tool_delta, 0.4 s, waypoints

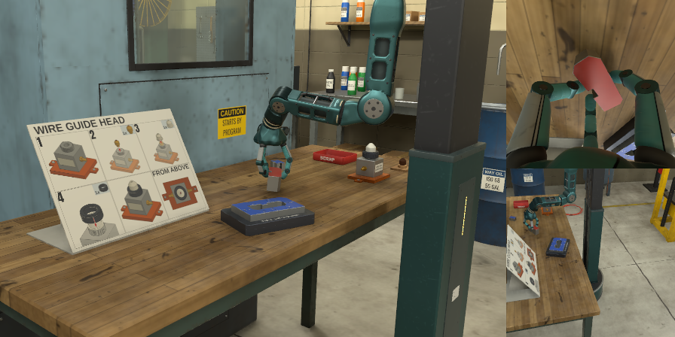R 57 405 1638, 0 100 0, 44 0 -90, 33, tips 0 -16 146, 36 21 154, -15 9 146. Base. Camera 460, 0 23 97, 100 -2 0

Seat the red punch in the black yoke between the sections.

R500501479500501500485t500516490i450471468m520489485 B500500500
